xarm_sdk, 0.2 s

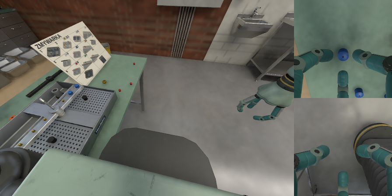R 411 -381 103, 0 0 -100, -87 50 0, 48, tips 0 -32 147, 28 16 147, -28 16 147. L 167 830 36, -1 0 -100, 49 -87 -1, 35, tips 0 25 146, 22 -13 146, -22 -13 146. Base. Camera 98 16 472, 62 12 -78, 20 -98 0
right.set_servo_cartesian([410.8, -381.1, 103.4, 179.9, 0.1, -119.8])
right.set_gripper_position(287)
right.move_thumb(0.0, -31.9, 146.8)
right.move_index(28.0, 15.7, 147.1)
right.move_middle(-27.7, 16.1, 146.9)
left.set_servo_cartesian([167.0, 830.0, 36.1, -179.6, 0.2, 29.2])
left.set_gripper_position(209)
left.move_thumb(0.0, 25.2, 146.2)
left.move_index(21.9, -13.0, 146.4)
left.move_middle(-22.3, -12.9, 146.3)
base.move(0.0, 0.0, 0.0)

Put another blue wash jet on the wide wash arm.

right.set_servo_cartesian([410.8, -381.0, 103.2, 180.0, 0.2, -119.8])
right.set_gripper_position(289)
right.move_thumb(0.0, -32.3, 146.7)
right.move_index(28.1, 15.8, 147.0)
right.move_middle(-28.5, 15.5, 146.8)
left.set_servo_cartesian([167.2, 829.8, 18.2, -179.7, 0.1, 29.3])
left.move_thumb(0.0, 24.8, 146.3)
left.move_index(21.9, -12.5, 146.2)
left.move_middle(-22.1, -12.5, 146.1)
base.move(-0.2, 0.2, 0.0)
